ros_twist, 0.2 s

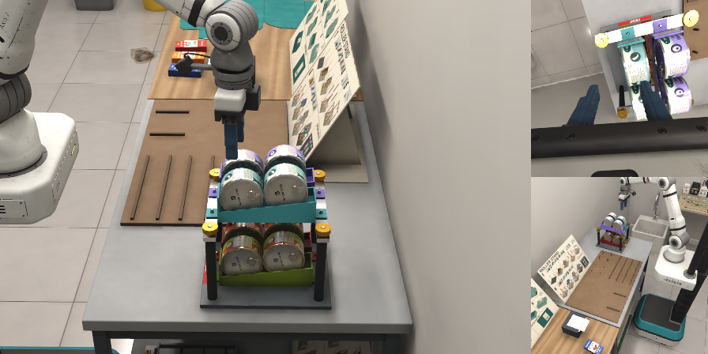R 564 -241 349, 1 0 -100, 15 99 0, 52. Base. Camera 616 -1439 1044, 0 84 -54, 100 0 1

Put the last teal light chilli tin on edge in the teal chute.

twist: {linear: {x: -0.208, y: -0.064, z: -0.003}, angular: {x: 0.01, y: 0.02, z: -0.29}}
gripper: {position: 0.052}
cmd_vel: {linear: {x: 0.000, y: 0.000}, angular: {z: 0.00}}
